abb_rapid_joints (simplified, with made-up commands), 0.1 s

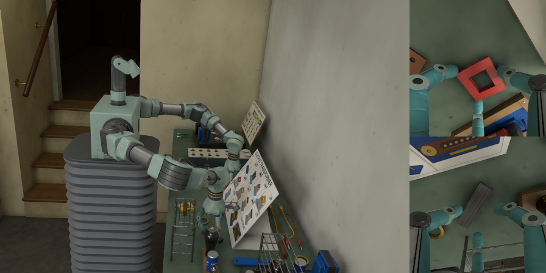R joints 95 53 -117 110 -118 79 -11, 451 -293 902, 0 0 -100, -70 -72 0, 54, tips 0 -35 146, 31 17 146, -31 17 146. L joints 85 23 -109 71 -111 81 -77, 586 157 865, 0 0 -100, -20 -98 0, 66, tips 0 40 146, 36 -21 146, -36 -21 146. Torso joints 418. Base. Camera 288 -1503 1779, 8 93 -36, 100 -5 8
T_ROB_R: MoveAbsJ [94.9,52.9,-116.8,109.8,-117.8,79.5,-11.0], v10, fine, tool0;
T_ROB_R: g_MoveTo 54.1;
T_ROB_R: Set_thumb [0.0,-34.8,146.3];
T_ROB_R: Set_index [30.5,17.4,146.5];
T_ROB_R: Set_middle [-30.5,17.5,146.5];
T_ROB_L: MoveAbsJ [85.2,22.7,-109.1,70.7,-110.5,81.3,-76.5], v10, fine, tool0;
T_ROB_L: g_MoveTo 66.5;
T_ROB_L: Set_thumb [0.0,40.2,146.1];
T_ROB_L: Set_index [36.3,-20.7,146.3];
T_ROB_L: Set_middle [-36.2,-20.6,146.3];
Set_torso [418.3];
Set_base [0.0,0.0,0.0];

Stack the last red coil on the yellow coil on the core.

T_ROB_R: g_MoveTo 53.9;
T_ROB_R: Set_thumb [0.0,-34.7,145.8];
T_ROB_R: Set_index [30.7,17.0,146.6];
T_ROB_R: Set_middle [-30.7,17.1,146.6];
T_ROB_L: MoveAbsJ [86.4,23.6,-109.1,72.6,-110.4,81.6,-77.3], v80, fine, tool0;
T_ROB_L: g_MoveTo 51.9;
T_ROB_L: Set_thumb [0.0,28.3,142.9];
T_ROB_L: Set_index [19.4,-11.5,141.5];
T_ROB_L: Set_middle [-19.2,-11.4,141.6];
Set_base [0.1,0.0,0.0];
